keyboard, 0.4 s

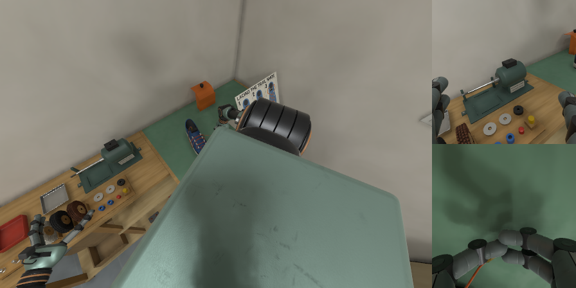R 34 832 610, -9 100 -1, 85 7 -51, 0, tips 0 -5 130, 12 2 131, -12 4 132. L -537 574 59, -20 19 96, 97 20 16, 126, tips 0 75 145, 12 -74 147, -12 -74 147. Base. Head -62 57. Camera 1649, 0 84 54, 100 0 0

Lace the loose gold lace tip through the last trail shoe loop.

R> a14 f13 s3 l1
